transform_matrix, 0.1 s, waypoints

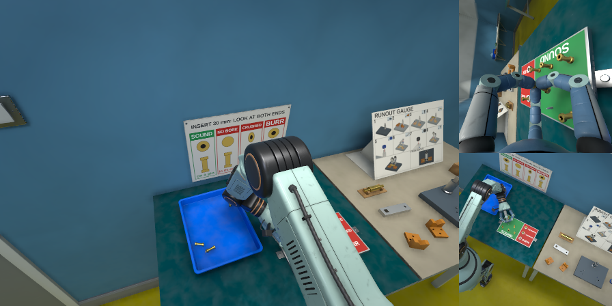R 359 -156 69, -65 -66 -38, 38 15 -91, 5, tips 0 -10 132, 9 4 132, -9 6 131. Base. Camera 55 184 732, 74 -24 -63, -31 -95 0
matrix: -0.660 0.377 -0.650 0.359 0.737 0.153 -0.659 -0.156 -0.149 -0.913 -0.379 0.069; gripper: 0.005; thumb: 0.000 -0.010 0.132; index: 0.009 0.004 0.132; middle: -0.009 0.006 0.131
base: 0.000 0.000 0.000

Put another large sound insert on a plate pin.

matrix: -0.701 0.277 -0.657 0.356 0.711 0.203 -0.673 -0.162 -0.053 -0.939 -0.340 0.063; gripper: 0.000; thumb: 0.000 -0.005 0.128; index: 0.001 -0.001 0.127; middle: -0.002 0.001 0.126
